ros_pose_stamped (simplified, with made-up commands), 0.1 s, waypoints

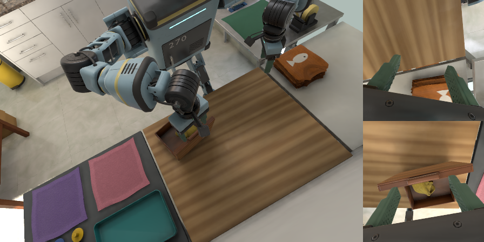R 550 -222 265, 0 -2 -100, 22 -98 2, 78. L 428 182 201, 0 0 -100, -86 50 0, 72. Base. Camera 816 -292 817, -49 8 -87, 48 86 -19
right_pose: {position: {x: 0.5499, y: -0.2225, z: 0.2654}, orientation: {x: 0.994, y: 0.110, z: 0.000, w: 0.009}}
right_gripper: {position: 0.0785}
left_pose: {position: {x: 0.4281, y: 0.1815, z: 0.2011}, orientation: {x: 0.498, y: -0.867, z: 0.001, w: 0.001}}
left_gripper: {position: 0.0717}
base: {forward: 0.0000, left: 0.0000, turn_left: 0.000}

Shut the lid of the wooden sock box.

right_pose: {position: {x: 0.5489, y: -0.2185, z: 0.2414}, orientation: {x: 0.994, y: 0.110, z: -0.001, w: 0.009}}
left_pose: {position: {x: 0.4291, y: 0.1815, z: 0.2001}, orientation: {x: 0.498, y: -0.867, z: 0.001, w: 0.001}}
base: {forward: 0.0007, left: 0.0000, turn_left: 0.000}
